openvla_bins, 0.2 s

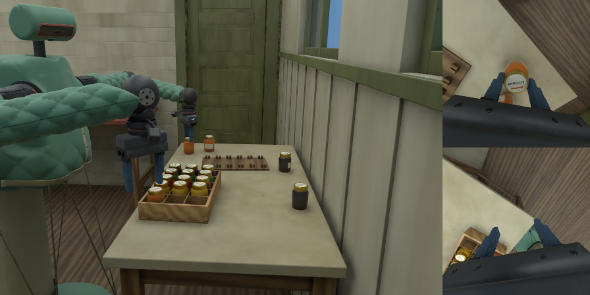R -183 83 907, 0 96 26, -74 18 -65, 70. L -162 -46 1901, -1 97 25, -47 -23 85, 46. Base. Camera 526, 0 -97 -26

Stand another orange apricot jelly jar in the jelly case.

128 128 128 128 128 128 163 128 116 124 128 128 128 84 128 128 128
